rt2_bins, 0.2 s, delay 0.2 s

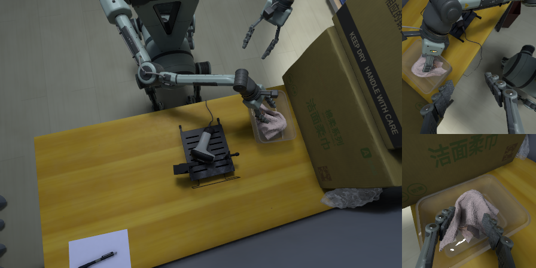R 647 306 94, 35 61 -71, 75 -64 -18, 62. L 433 266 237, 30 -30 -91, -71 -70 0, 70. Camera 854 -126 886, -22 16 -96, 26 96 10

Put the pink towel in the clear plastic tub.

0 125 121 154 128 128 128 119 128 128 128 128 128 128 101
